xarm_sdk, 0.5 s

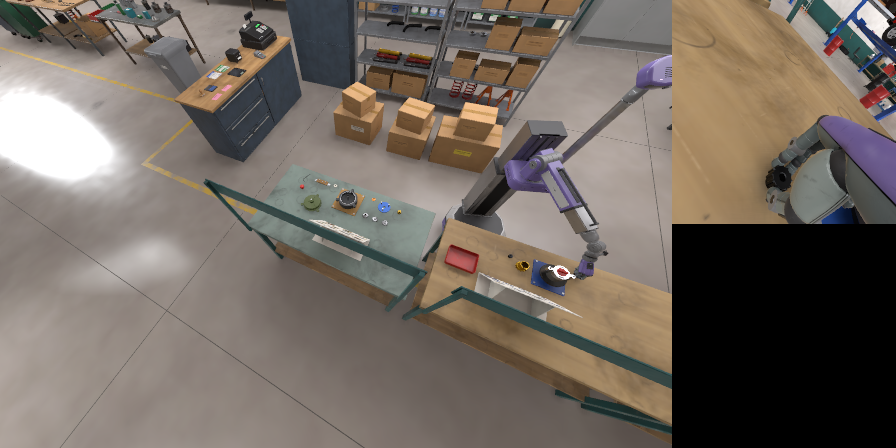R 702 266 22, 0 0 -100, 100 4 0, 19, tips 14 30 121, 24 63 123, 6 64 123, -8 28 64, -17 31 56. Base. Camera 1361 -1116 1626, -45 -16 -88, -17 98 -9
arm.set_servo_cartesian([701.9, 266.3, 22.1, -180.0, 0.0, 92.0])
arm.set_gripper_position(174)
arm.move_thumb(14.4, 29.7, 121.5)
arm.move_index(24.3, 63.4, 123.0)
arm.move_middle(6.4, 64.3, 122.6)
arm.move_ring(-7.7, 28.3, 64.1)
arm.move_little(-16.6, 30.6, 55.8)
base.move(0.0, 0.0, 0.0)

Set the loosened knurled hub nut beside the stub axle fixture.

arm.set_servo_cartesian([702.1, 266.4, 20.9, -179.9, 0.1, 92.1])
arm.set_gripper_position(307)
arm.move_thumb(14.3, 21.4, 121.6)
arm.move_index(23.6, 73.5, 123.1)
arm.move_middle(6.2, 73.1, 122.8)
arm.move_ring(-7.7, 28.2, 67.7)
arm.move_little(-16.6, 29.6, 59.0)
base.move(0.0, -0.1, 0.0)
